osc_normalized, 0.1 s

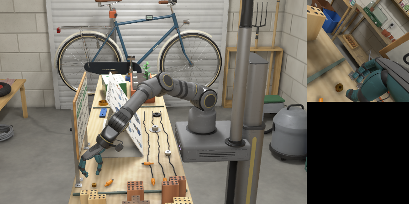R 545 405 52, 0 0 -100, 99 17 0, 26, tips 13 20 104, 20 59 105, 5 58 105. Base. Camera 401 1606 766, -6 -94 -34, -100 7 0

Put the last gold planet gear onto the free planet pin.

[-0.009, 0.010, -0.027, 0.000, 0.000, 0.000, 0.35, 0.000, 0.000, 0.000, 0.000, 0.000, 0.000, 0.000, 0.000, 0.000, 0.000, 0.000, 0.000]
